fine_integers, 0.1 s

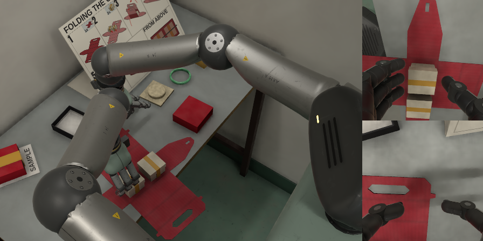R 696 -188 42, 0 0 -100, -10 -99 0, 47, tips 0 -33 129, 23 102 130, 0 31 130, -23 103 129. L 563 -19 97, -1 -1 -100, 98 -22 -1, 52, tips 0 36 145, 23 -33 147, 0 -33 147, -23 -34 147. Base. Camera 101 373 1089, 34 -51 -79, -83 -55 0
69617,-18762,4201,31359,-1640,54,4658,0,-3280,12920,2303,10221,12960,0,3148,13013,-2303,10289,12895,56291,-1861,9676,-24547,-19599,161,5205,0,3630,14517,2303,-3301,14689,0,-3345,14689,-2303,-3381,14693,0,0,0

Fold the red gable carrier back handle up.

69760,-18346,3752,31360,-1655,110,4697,0,-3282,12910,2303,10243,12948,0,3199,13030,-2303,10217,12954,56854,498,9336,-24526,-19589,157,4489,0,3092,14510,2303,-3027,14685,0,-3042,14640,-2303,-3130,14644,6,5,-1
